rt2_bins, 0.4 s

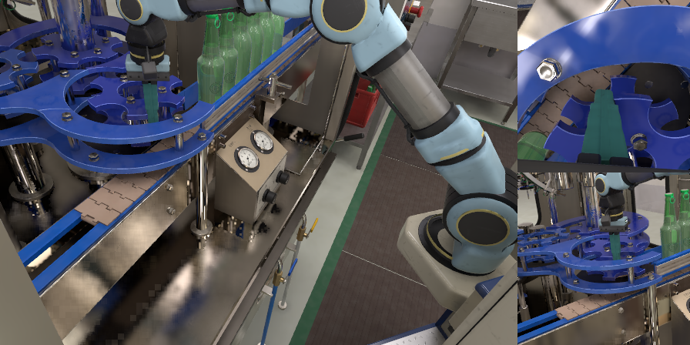R 661 -567 1100, 0 -2 -100, 99 -15 1, 0. Camera 714 163 1561, -31 -70 -64, -94 32 10

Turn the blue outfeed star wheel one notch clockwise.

0 140 127 128 127 124 101 254
